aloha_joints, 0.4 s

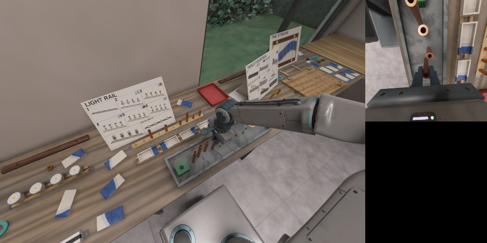R joints -19 36 57 117 -41 50 -80, 251 394 133, 0 -1 -100, 0 100 -1, 16. Torso joints 516. Base. Head 60 54. Camera -40 214 717, 29 51 -81, 87 -50 0
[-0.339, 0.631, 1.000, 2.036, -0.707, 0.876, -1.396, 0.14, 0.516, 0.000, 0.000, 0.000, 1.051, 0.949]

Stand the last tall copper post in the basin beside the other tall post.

[-0.364, 0.656, 0.966, 2.046, -0.742, 0.844, -1.370, 0.08, 0.516, 0.000, 0.000, 0.000, 1.051, 0.949]
